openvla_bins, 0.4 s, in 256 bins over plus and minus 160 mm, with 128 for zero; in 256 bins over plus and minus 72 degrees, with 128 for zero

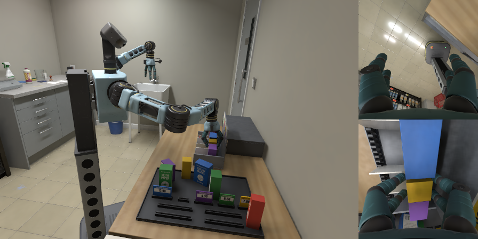R 185 131 1085, 9 94 32, 98 -3 -18, 43, tips 19 -30 131, 19 29 131, -19 29 131, -19 -30 131. L -222 -329 1500, -4 94 34, 42 33 -84, 112, tips 19 66 131, 19 -66 131, -19 -66 131, -19 66 131. Base. Camera 1431, 4 -94 -34

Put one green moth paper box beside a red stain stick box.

129 122 126 128 128 128 110 128 128 128 128 129 128 128 129 128 128 128 128 128 128 128 128 128 128 255 128 128 128 128 128 128 128 128 128 128 128 128 128 128 128
